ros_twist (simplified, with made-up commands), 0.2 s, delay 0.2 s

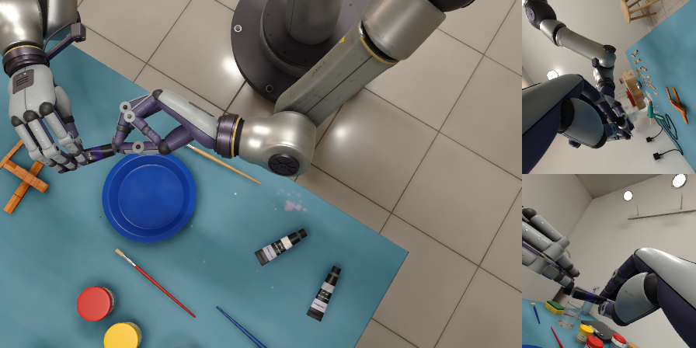R 766 30 938, 37 79 -50, 34 38 86, 3, tips 15 37 137, 23 55 137, 6 57 137, -12 57 134. L 706 76 942, 88 -44 -17, 43 90 -10, 0, tips 18 -47 135, 24 -64 138, 6 -57 135, -11 -29 78. Camera 716 344 1683, -13 -10 -99, -61 79 0

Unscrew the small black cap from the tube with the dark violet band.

right_twist: {linear: {x: 0.000, y: 0.000, z: 0.000}, angular: {x: 0.00, y: 0.00, z: 0.00}}
right_gripper: {position: 0.000}
right_thumb: {thumb_x: 0.000, thumb_y: 0.000, thumb_z: 0.000}
right_index: {index_x: 0.000, index_y: 0.000, index_z: 0.000}
right_middle: {middle_x: 0.000, middle_y: 0.000, middle_z: 0.000}
right_ring: {ring_x: 0.000, ring_y: 0.000, ring_z: 0.000}
left_twist: {linear: {x: -0.007, y: 0.003, z: 0.001}, angular: {x: 0.00, y: 0.00, z: 0.00}}
left_gripper: {position: 0.033}
left_thumb: {thumb_x: 0.001, thumb_y: 0.007, thumb_z: 0.001}
left_index: {index_x: -0.002, index_y: -0.001, index_z: -0.001}
left_middle: {middle_x: 0.000, middle_y: -0.006, middle_z: 0.000}
left_ring: {ring_x: 0.000, ring_y: -0.001, ring_z: 0.007}
